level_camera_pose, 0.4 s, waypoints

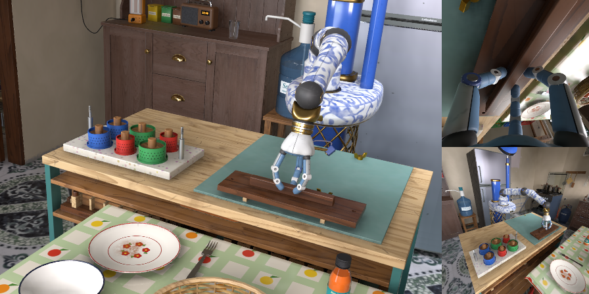R 226 636 1313, -13 96 -24, -43 -27 -86, 33, tips 0 -26 147, 21 13 146, -21 12 147. Base. Camera 698, 2 38 93, 100 -6 0
R557659578487596476457473414033t500500500i500500500m500500500 B500500500

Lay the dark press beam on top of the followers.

R556659578487596476457473414025t500499500i494496500m508495499
